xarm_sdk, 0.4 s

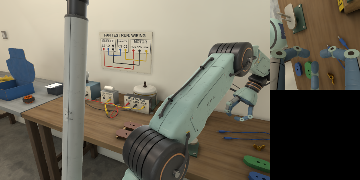R 450 -206 127, -37 41 -84, 56 -62 -55, 26, tips 0 -21 133, 18 10 132, -18 10 133. Base. Camera -325 -86 489, 85 41 -34, 44 -90 1
arm.set_servo_cartesian([449.9, -206.1, 127.0, -146.8, 0.1, 42.0])
arm.set_gripper_position(157)
arm.move_thumb(0.0, -21.5, 132.8)
arm.move_index(18.0, 10.4, 132.4)
arm.move_middle(-18.3, 10.5, 132.8)
base.move(0.0, 0.0, 0.0)

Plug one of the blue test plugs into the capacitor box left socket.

arm.set_servo_cartesian([469.3, -245.5, 55.0, -147.3, -0.2, 25.9])
arm.set_gripper_position(156)
arm.move_thumb(0.0, -21.5, 133.0)
arm.move_index(17.9, 10.3, 132.4)
arm.move_middle(-18.3, 10.4, 132.9)
base.move(0.0, 0.1, 0.0)
